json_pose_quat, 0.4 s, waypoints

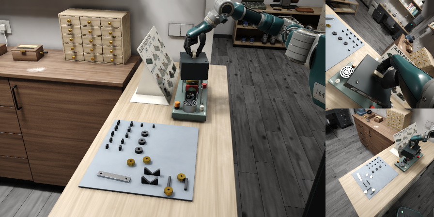R 272 -545 262, 2 0 -100, 94 -35 2, 8, tips 15 36 124, 23 59 126, 5 59 125, -10 42 56, -22 42 51. Base. Camera 865 575 695, -33 -81 -49, -93 36 2
{"arm": {"position": [0.272, -0.545, 0.262], "rotation": [0.006, 0.820, 0.572, 0.008], "gripper": 0.008, "thumb": [0.015, 0.036, 0.124], "index": [0.023, 0.059, 0.126], "middle": [0.005, 0.059, 0.125], "ring": [-0.010, 0.042, 0.056], "little": [-0.022, 0.042, 0.051]}, "base": [0.000, 0.000, 0.000]}

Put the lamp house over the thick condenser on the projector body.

{"arm": {"position": [0.259, -0.556, 0.238], "rotation": [0.005, 0.860, 0.511, 0.006], "gripper": 0.000, "thumb": [0.018, 0.063, 0.112], "index": [0.021, 0.044, 0.120], "middle": [0.005, 0.045, 0.119], "little": [-0.021, 0.042, 0.050]}}
